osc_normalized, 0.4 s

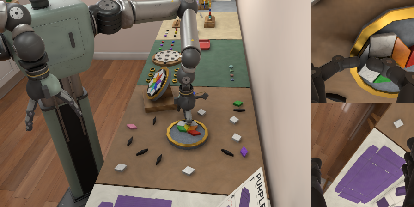R 397 -103 328, 0 0 -100, 0 100 0, 126, tips 0 -75 145, 23 74 147, 0 74 147, -23 74 147. L 339 430 31, -1 1 -100, 91 -40 -2, 8, tips 0 15 129, 23 -87 141, 0 -11 131, -23 -86 141. Base. Camera 1191 -153 851, -73 37 -57, 50 86 -8

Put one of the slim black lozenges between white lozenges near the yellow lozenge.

[0.000, 0.000, 0.000, 0.000, 0.000, 0.000, -1.00, 0.000, 0.000, 0.000, 0.000, 0.000, 0.000, 0.000, 0.000, 0.000, 0.000, 0.000, 0.000, 0.000, 0.000, 0.000, 0.000, 0.000, 0.000, 0.84, 0.000, 0.020, 0.008, 0.000, 0.000, 0.000, 0.000, -0.029, 0.012, 0.000, 0.000, 0.000, 0.000, 0.000, 0.000]
